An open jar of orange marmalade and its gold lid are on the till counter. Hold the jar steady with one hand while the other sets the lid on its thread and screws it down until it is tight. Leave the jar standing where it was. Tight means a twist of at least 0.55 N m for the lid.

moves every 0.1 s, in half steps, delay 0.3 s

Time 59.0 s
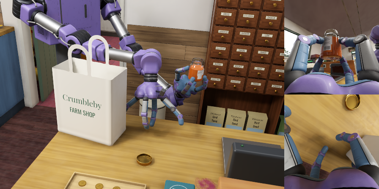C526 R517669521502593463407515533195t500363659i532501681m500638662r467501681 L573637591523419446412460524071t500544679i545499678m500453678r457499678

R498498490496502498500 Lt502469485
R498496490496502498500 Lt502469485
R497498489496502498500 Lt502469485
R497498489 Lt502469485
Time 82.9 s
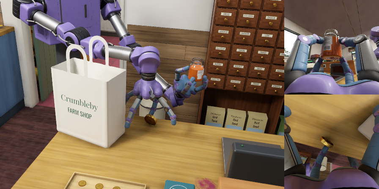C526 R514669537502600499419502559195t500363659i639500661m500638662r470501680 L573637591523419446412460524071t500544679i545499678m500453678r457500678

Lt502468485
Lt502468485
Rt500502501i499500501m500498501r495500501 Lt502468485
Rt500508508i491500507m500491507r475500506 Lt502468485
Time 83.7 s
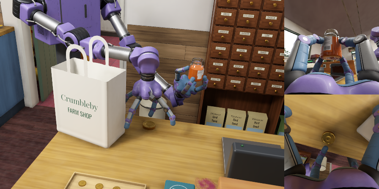C526 R513669537502600499419502559195t500368664i635500664m500633665r456501684 L573637591523419446412460524071t500544679i545499678m500453678r457500678

Lt502468485
Lt502468485
Rt500502500i498500500m500497500r500500499 Lt502468485i453509471
Rt500512500i488500500m500487500r511500499 Lt502468485
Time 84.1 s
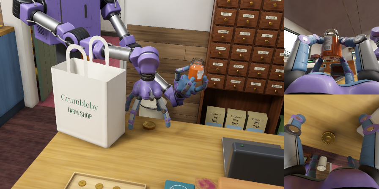C526 R513669537502600499419502559195t500390678i610500679m500611678r392500680 L573637591523419446412460524071t500544679i545499678m500453678r457500678

R500502500i488500500m500487500r512500500 Lt502468485
R499504502500498500500t500510500i489500500m500488500r511500500 Lt502468485
R499506502t500507500i489500500m500488500r512500500 Lt502468485
R498508504t500506500i489500500m500487500r512500500 Lt502468485
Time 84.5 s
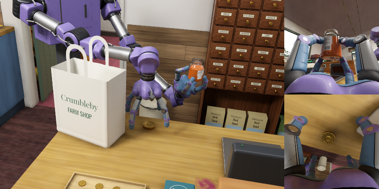C526 R514669537502600499419502559180t500400679i600500679m500599679r401500679 L573637591523419446412460524071t500544679i545499678m500453678r457500678

R500508504502498501500t500505500i489500500m500487500r512500500 Lt502468485
R500510504t500506500i489500500m500487500r512500500 Lt502468485
R498510504500498500500t500508500i488500500m500487500r512500500 Lt502468485
R498510504500498500500t500509500i488500500m500487500r512500500 Lt502468485
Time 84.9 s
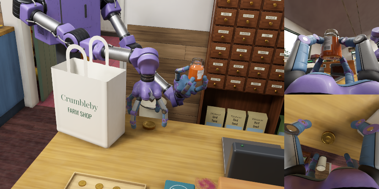C526 R513671538502600499418502558157t500408679i587500679m500585679r414500679 L573637591523419446412460524071t500544679i545499678m500453678r457500678

R500510504500496500500t500509500i488500500m500488500r512500500 Lt502468485
R500508504t500509500i488500500m500495500r511500500 Lt502468485m501540483
R497510505499498502500t500510500i495500500m500495500r505500500 Lt502468485
R498510504499498502500t500510500i495500500r504500500 Lt502468485
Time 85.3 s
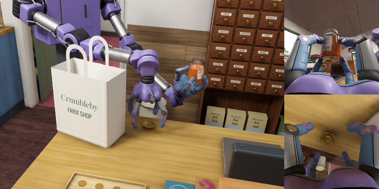C526 R513673538502600500417502556132t500418679i573500679m500570679r428500679 L573637591523419446412460524071t500544679i545499678m500453678r457500678

R500510504500498500500t500511500 Lt502468485
R500508504500498500500t500504500i491500499m500492499r509500499 Lt502468485
R500510504500498500500t500513498i477500496m500478496r522500496 Lt502468485
R500508504500498500500t500505499i494500499m500494499r505500499 Lt502468485
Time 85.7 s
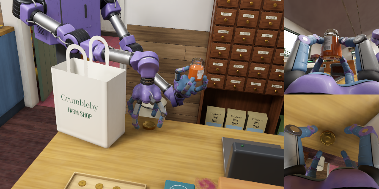C526 R513675539501600499416501555115t500431679i566500679m500565679r435500679 L573637591523419446412460524071t500544679i545500678m500453678r457500678

R498508504t500501500i507500501m500507501r493500501 Lt502468485
R499506502500498500500 Lt502468485
Rt500497501 Lt502468485
R498502499 Lt502468485
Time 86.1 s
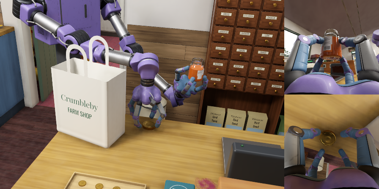C526 R513677540501600499416501554098t500438678i556500678m500556677r444500678 L573637591523419446412460524071t500544679i545500678m500453678r457500678

Lt502468485
Rr499500500 Lt502468485
Lt502468485
Lt502468485r532498486
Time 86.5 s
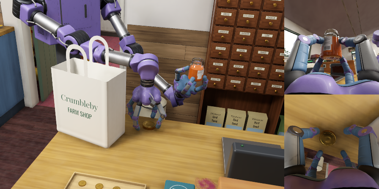C526 R513677540501600499415501553110t500435679i565500679m500564679r436500679 L573637591523419446412460524071t500544679i545500678m500453678r457500678

R499502502 Lt502468485
R499506502501500503500 Lt502468485
R499510502 Lt502468485
R500510500 Lt502468485
R500512500 Lt502468485
R500500500 Lt502468485
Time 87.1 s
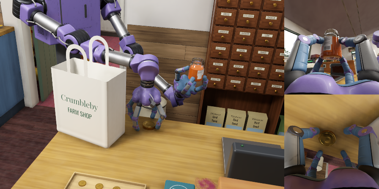C526 R513679540500600500415500553110t500435679i565500679m500564679r436500679 L573637591523419446412460524071t500544679i545500678m500453678r457500678

Lt502468485
Lt502468485
Lt502468485
Lt502468485
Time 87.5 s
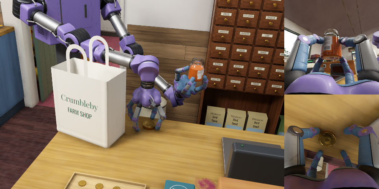C526 R513679541500600500415500553110t500435679i565500679m500564679r435500679 L573637591523419446412460524071t500544679i545500678m500453678r457500678

Lt502468485
Rt500502500i498500500m500498500r502500500 Lt502468485
R500500500t500512500i488500500m500488500r512500500 Lt502468485
Rt500512500 Lt502468485
Rt500512500i488500500m500488500r512500500 Lt502468485
Rt500512500i488500500m500488500r512500500 Lt502468485
Rt500505499i493500499m500494499r506500499 Lt502468485r532499486
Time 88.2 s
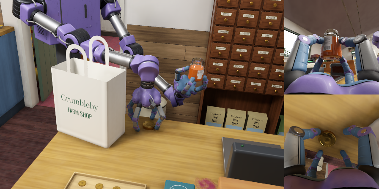C526 R513679541500600500415500553089t500446679i555500679m500555679r445500679 L573637591523419446412460524071t500544679i545500678m500453678r457500678

Rt500515495i478500493m500479493r522500493 Lt502468485
Rt500525490i464500484m500465485r536500485 Lt502468485
Rt500526489i464500483m500464483r536500483 Lt502468485
Rt500517493i476500489m500478490r524500489 Lt502468485
